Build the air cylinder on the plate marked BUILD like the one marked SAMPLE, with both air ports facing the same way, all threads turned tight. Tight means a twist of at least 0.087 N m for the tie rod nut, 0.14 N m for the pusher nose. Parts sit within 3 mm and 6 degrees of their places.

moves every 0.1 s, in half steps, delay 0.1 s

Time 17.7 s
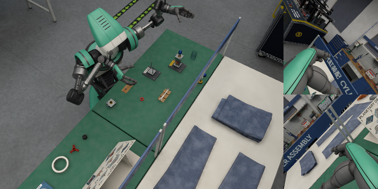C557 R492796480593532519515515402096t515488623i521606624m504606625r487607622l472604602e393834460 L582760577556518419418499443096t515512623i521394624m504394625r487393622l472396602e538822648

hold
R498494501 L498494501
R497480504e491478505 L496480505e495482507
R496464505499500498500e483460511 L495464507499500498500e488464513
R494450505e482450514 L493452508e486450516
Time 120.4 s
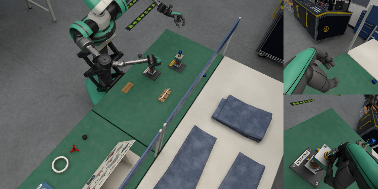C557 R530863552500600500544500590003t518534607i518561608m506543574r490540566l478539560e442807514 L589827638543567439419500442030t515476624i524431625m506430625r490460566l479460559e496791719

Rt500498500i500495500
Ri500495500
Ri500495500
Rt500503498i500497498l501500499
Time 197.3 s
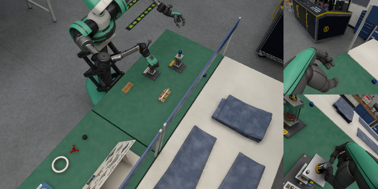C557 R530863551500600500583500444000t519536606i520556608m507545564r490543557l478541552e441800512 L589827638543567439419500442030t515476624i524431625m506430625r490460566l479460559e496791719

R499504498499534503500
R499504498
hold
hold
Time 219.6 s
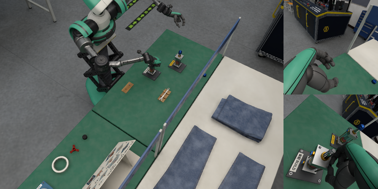C557 R531863552500600499580500560000t516535606i519556608m507544568r490541560l478540555e435802507 L589827638543567439419500442030t515476624i524431625m506430625r490460566l479460559e496791719

R496502500500562500500t503508496i502491495
R496502500500552500500
R496502502500532500500t503509495i502490494m500500499r500500499l501501499e503484501
hold
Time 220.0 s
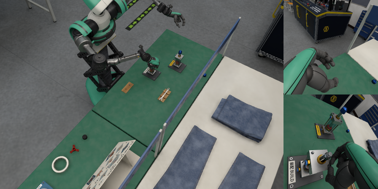C557 R531863552500600500597500525000t516535606i519555608m507544566r490542559l478540554e434798507 L589827638543567439419500442030t515476624i524431625m506430625r490460566l479460559e496791719

Rt503511495i502489494m500501498r500501498l500501498
hold
Rt503509496i502491495l500500499
R498504501t501503498i501497498m500499501r500499501l501500501
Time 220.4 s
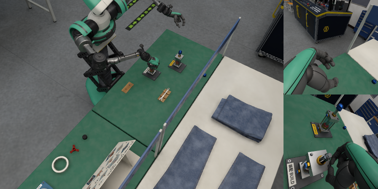C557 R531863552500600500598500520000t516535606i519555608m507545564r490543557l478541552e434797507 L589827638543567439419500442030t515476624i524431625m506430625r490460566l479460559e496791719

Rt500499500i500500499
Rt500498500i500501500
Rt500497500i499502500
Rt500496501i500503500
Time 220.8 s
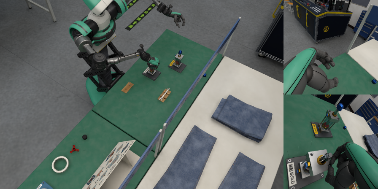C557 R530863552500600500598500520001t516534606i519556608m507544565r490542558l479541553e434797507 L589827638543567439419500442030t515476624i524431625m506430625r490460566l479460559e496791719

Rt500496500i499505500
Rt500499500
R500496500i499504501
R500478500
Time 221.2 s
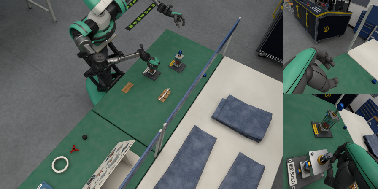C557 R530863552500600500598500520006t516531606i518561607m507544565r490542558l479541553e434797507 L589827638543567439419500442030t515476624i524431625m506430625r490460566l479460559e496791719

R500456500i499502500m500500502r500500502l500499501
R497442499t501500500i500501500m500500505r500499504l500498504
R495438496500502500500m500500506r500499505
R489446483504510500500m500500506r500499505l500499504
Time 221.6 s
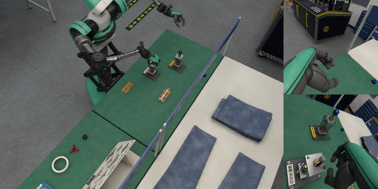C557 R530854552500600500598500520007t516532606i518563608m507544568r490541561l479540555e433794506 L589827638543567439419500442030t515476624i524431625m506430625r490460566l479460559e496791719

R481456467506518499500r500499503e469478484
R469472453511526499500m500500503l500500502e454484476
R462480443513530500500r500500501e446494474
R458490440515532499500i500499500e439502473
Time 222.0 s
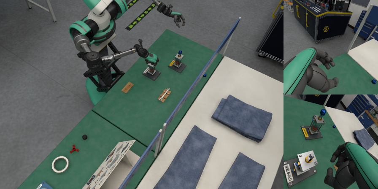C557 R525846544501600506600498504007t517532606i518563608m507543574r491540565l478539559e426790503 L589827638543567439419500442030t515476624i524431625m506430625r490460566l479460559e496791719

R460486439515534499500
R460488439513534500500
R460488439513534500500
R460488439514534497500
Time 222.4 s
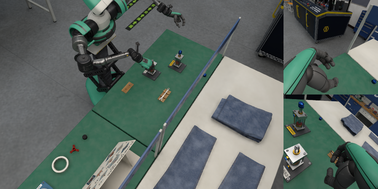C557 R515842529506598517597499475006t517532606i518562608m507543574r491540566l478539559e409791496 L589827638543567439419500442030t515476624i524431625m506430625r490460566l479460559e496791719

R458488440514534497500
R458488440513534495500e443500493
R458488440512532496500e442498496
R458488440511532495500
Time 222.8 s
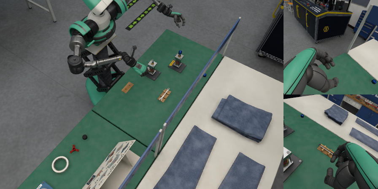C557 R506840516514596525587499452006t517532606i518562608m507543574r491540566l478539559e395791494 L589827638543567439419500442030t515476624i524431625m506430625r490460566l479460559e496791719

R458488440512534492500
R459490442512534492500
R459488442512534492500
R458490440510534493500
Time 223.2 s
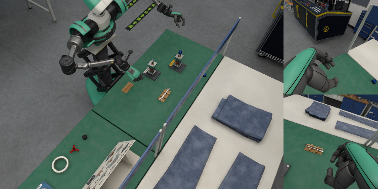C557 R498837503528592528572499431006t517532606i518562608m507543574r491540566l478539559e382793495 L589827638543567439419500442030t515476624i524431625m506430625r490460566l479460559e496791719

R458490443509532491500
R458488443508532489500
R458488443508534489500
R459490442507534487500
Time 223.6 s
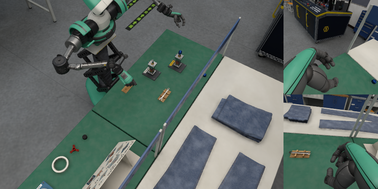C557 R490835492540588525555499417006t517532606i518562608m507543574r491540566l478539559e373795497 L589827638543567439419500442030t515476624i524431625m506430625r490460566l479460559e496791719

R459490442507534487500
R458488443505534488500
R459488445503534487500
R459490445502534486500
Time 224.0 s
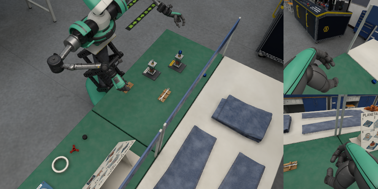C557 R481832479553583517532499405006t517532606i518562608m507543574r491540566l478539559e364796500 L589827638543567439419500442030t515476624i524431625m506430625r490460566l479460559e496791719

R459490445502534486500
R460488444502534486500
R460488444502534486500
R460490444500534487500
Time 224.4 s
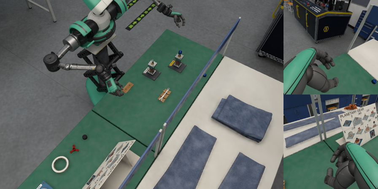C557 R472829465566575501503499400006t517532606i518562608m507543574r491540566l478539559e355797504 L589827638543567439419500442030t515476624i524431625m506430625r490460566l479460559e496791719

R462490447501532488500
R465492453501528488500
R471492461500524491500
R478494471501520493500
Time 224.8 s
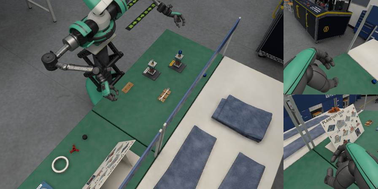C557 R464827454571569487482500402006t517532606i518562608m507543574r491540566l478539559e352798506 L589827638543567439419500442030t515476624i524431625m506430625r490460566l479460559e496791719

R485496479499514494500
R492498488
R498500496500502500500
hold
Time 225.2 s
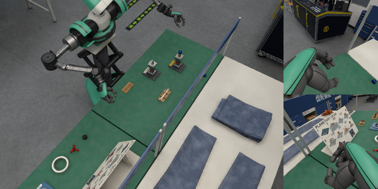C557 R462827451572567482476500403006t517532606i518562608m507543574r491540566l478539559e352798506 L589827638543567439419500442030t515476624i524431625m506430625r490460566l479460559e496791719

R501498502
hold
B500497500
B500492500
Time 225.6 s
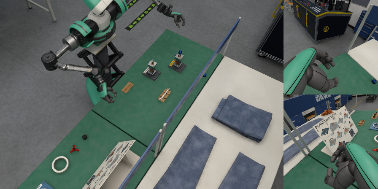C557 R462827451572567482475500403006t517532606i518562608m507543574r491540566l478539559e352798506 L589827638543567439419500442030t515476624i524431625m506430625r490460566l479460559e496791719

B500486500
B500479500
B500473500
B500468500
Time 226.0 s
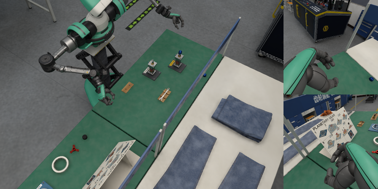C557 R459826445572567482475500403006t517532606i518562608m507543574r491540566l478539559e349798502 L585827632543567439419500442030t515476624i524431625m506430625r490460566l479460559e493791715

B500464500
B500459500
B500455499
B500451499
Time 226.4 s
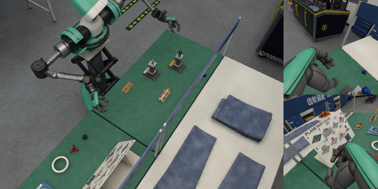C557 R447826430572567482475500403006t517532606i518562608m507543574r491540566l478539559e337798485 L575827616543567439419500442030t515476624i524431625m506430625r490460566l479460559e481791698

B500447500
B500444500
B499442500
B499441499
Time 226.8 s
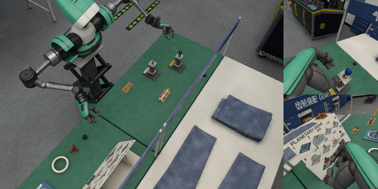C557 R433827409572567482475500403006t517532606i518562608m507543574r491540566l478539559e323798465 L561827596543567439419500442030t515476624i524431625m506430625r490460566l479460559e467791678

B500439500
B500439500
B500439500
B500439499
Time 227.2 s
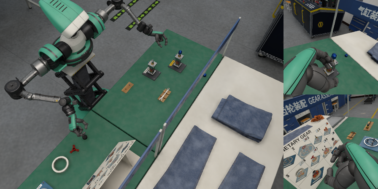C557 R418827387572567482475500403006t517532606i518562608m507543574r491540566l478539559e308798443 L545827574543567439419500442030t515476624i524431625m506430625r490460566l479460559e452791656

B500440499
B500442500
B500444500
B500447500
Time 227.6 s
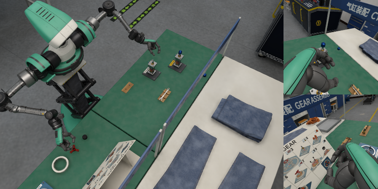C557 R403827366572567482475500403006t517532606i518562608m507543574r491540566l478539559e293798422 L530826552543567439419500442030t515476624i524431625m506430625r490460566l479460559e438791635

B500451499
B500455500
B500459500
B500464500
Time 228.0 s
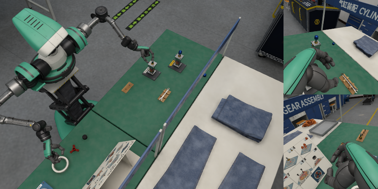C557 R391827350572567482475500403006t517532606i518562608m507543574r491540566l478539559e281798406 L519826536543567439419500442030t515476624i524431625m506430625r490460566l479460559e426791618

B500469499
B500474500
B500479500
B500486500
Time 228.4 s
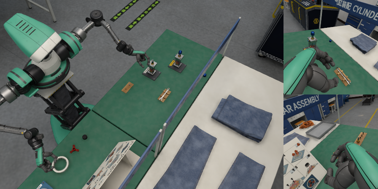C557 R384827340572567482475500403006t517532606i518562608m507543574r491540566l478539559e275798396 L512826526543567439419500442030t515476624i524431625m506430625r490460566l479460559e419791608

B500492500
hold
hold
hold
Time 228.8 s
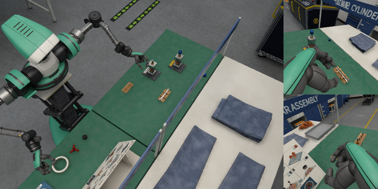C557 R383827338572567482475500403006t517532606i518562608m507543574r491540566l478539559e273798394 L511827524543567439419500442030t515476624i524431625m506430625r490460566l479460559e418791607

hold
hold
hold
hold
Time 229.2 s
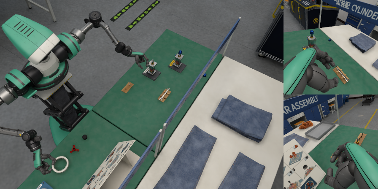C557 R383827338572567481475500403006t517532606i518562608m507543574r491540566l478539559e273798394 L511827524543567439418500442030t515476624i524431625m506430625r490460566l479460559e418791607

hold
Li500499500
Lt500506502i499492502m500506497
Lt499518502i496480502m499520483
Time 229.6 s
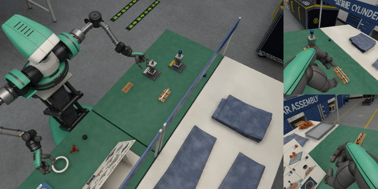C557 R383826338572567481475500403006t517532606i518562608m507543574r491540566l478539559e273798394 L511827524543567439419500442032t515477625i524429626m506431625r490460566l479460559e418791607

Lt500529500i497470500m499525465
Lt500530497i493473497m501519456
Li494483496m501507471
Lm501500485
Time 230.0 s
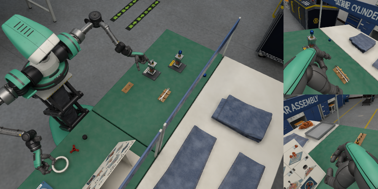C557 R383827338572567481475500403006t517532606i518562608m507543574r491540566l478539559e273798394 L511827524543567439419500442067t515509624i517397625m506457580r490460566l479460559e418791607

Lm500499494
hold
Lt500492501i500504501
Lt500486502i500509502
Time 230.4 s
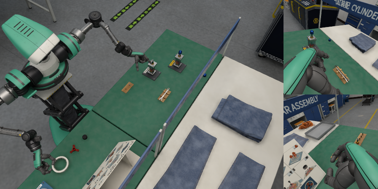C557 R383827338572567481475500403006t517532606i518562608m507543574r491540566l478539559e273798394 L511827524543567439419500442072t515512623i515394624m506456574r490460566l479460559e418791607

Lt500485499i500511501
Lt500488494i500513498
Lt500489488i499512493
Lt501489484i500512485
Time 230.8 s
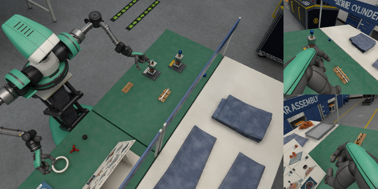C557 R383827338572567481475500403006t517532606i518562608m507543574r491540566l478539559e273798394 L511827524543567439418500442046t515494621i515410624m506456574r490460566l479460559e418791607

Lt501490488i501511485
Lt501488493i501510490
Lt501490497i501510496
Lt501489499i501509499
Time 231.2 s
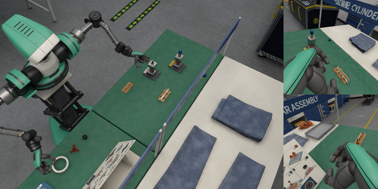C557 R383827338572567481475500403006t517532606i518562608m507543574r491540566l478539559e273798394 L511827524543567439418500442025t516480607i516425608m506456574r490460566l479460559e418791607

hold
Li501505500
Lt499506500i500502499
Lt500507500i500501500
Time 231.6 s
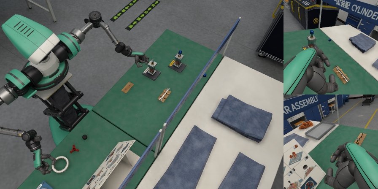C557 R383827338572567481475500403006t517532606i518562608m507543574r491540566l478539559e273798394 L511827524543567439418500442012t517471607i517433608m506456574r490460566l479460559e418791607

Lt501500500i500502500
Lt501497500
Lt500496500
Lt500499499i501502499
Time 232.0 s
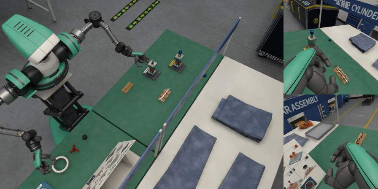C557 R383827338572567481475500403006t517532606i518562608m507543574r491540566l478539559e273798394 L511827524543567439419500442013t517473607i517435608m506456574r490460566l479460559e418791607

Lt500496498i501506498m500500498r500499498l500500499
Lt500498500i500501500m500500501r500499500l500501500
L498502501501502502500t500498500i500502500m501500500
L493512504506506504500t500500501i499497501m500500501r500500501
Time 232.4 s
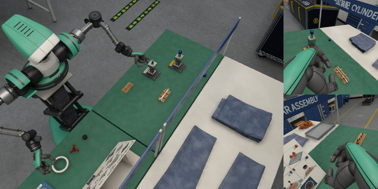C557 R383827338572567481475500403006t517532606i518562608m507543574r491540566l478539559e273798394 L511827524543567439418500442009t517471606i518437607m506456574r490459565l479461559e418791607

L488524506512510505500
L483536506515514508500
L479546506516516510500
L476552510519520511500
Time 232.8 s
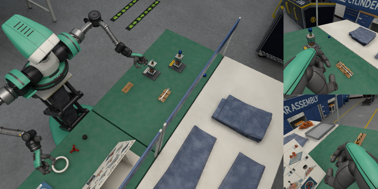C557 R383827338572567481475500403006t517532606i518562608m507543574r491540566l478539559e273798394 L507835526533575443413501451010t517471606i517435608m506456574r490459566l479461559e417790607

L474556511522522513500
L474556511524522512500
L473556509525522510500
L471556510526522507500
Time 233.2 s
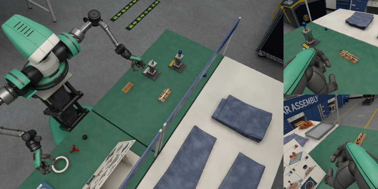C557 R383827338572567481475500403006t517532606i518562608m507543574r491540566l478539559e273798394 L501847528517587453406500466010t517471606i517435608m506456574r490459566l479461559e416789608

L471558508526522507500
L471558508526522507500
L473558509526522507500
L473558509525522505500
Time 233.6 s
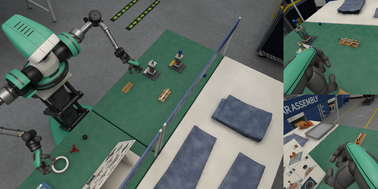C557 R383827338572567481475500403006t517532606i518562608m507543574r491540566l478539559e273798394 L495859531507594467402501480010t517471606i517435608m506456574r490459566l479461559e417789607

L471558508526522503500
L470558506526522503500
L472556507525520501500
L475548508522518500500
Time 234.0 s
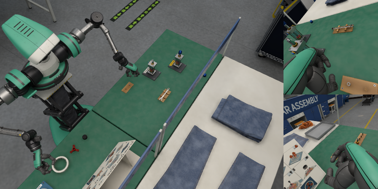C557 R383827338572567481475500403006t517532606i518562608m507543574r491540566l478539559e273798394 L489872533501599486400500497010t517471606i517435608m506456574r490459566l479461559e420792606

L479540506518516500500
L484532504513512500500
L487522502509508500500
L494510501504504500500
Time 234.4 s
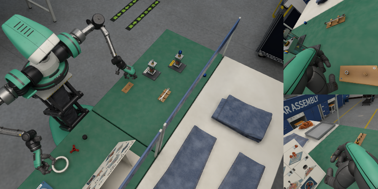C557 R383827338572567481475500403006t517532606i518562608m507543574r491540566l478539559e273798394 L484881535500600499400500508010t517471606i517435608m506456574r490459566l479461559e422795605

hold
hold
L498512487
L495524478500498500500
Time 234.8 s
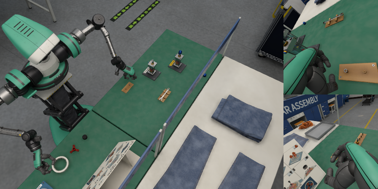C557 R383826338572567481475500403006t517532606i518562608m507543574r491540566l478539559e273798394 L484882534500600500400500508010t517471606i517435608m506456574r490459566l479461559e422796604

L496528475
L495524478
L496520484
L498518492
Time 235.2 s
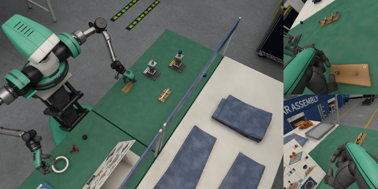C557 R383827338572567481475500403006t517532606i518562608m507543574r491540566l478539559e273798394 L483887529500600500400500508010t517471606i517435608m506456574r490459566l479461559e425801602

L500516496
L499516498
L500516500
L500514500
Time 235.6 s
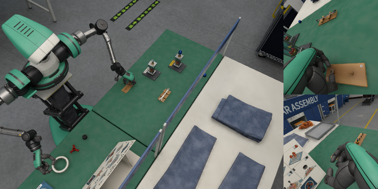C557 R383827338572567481475500403006t517532606i518562608m507543574r491540566l478539559e273798394 L483891529500600500400500508010t517471606i517435608m506456574r490459566l479461559e426804601

L500508500
hold
hold
L498500501
L497500499
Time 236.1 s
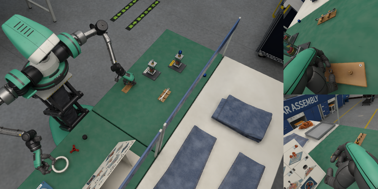C557 R383827338572567481475500403006t517532606i518562608m507543574r491540566l478539559e273798394 L483893529500600500400500508010t517471606i517435608m506456574r490459566l479461559e426805600

hold
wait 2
Lt500495500i500505500
hold
Li501505500
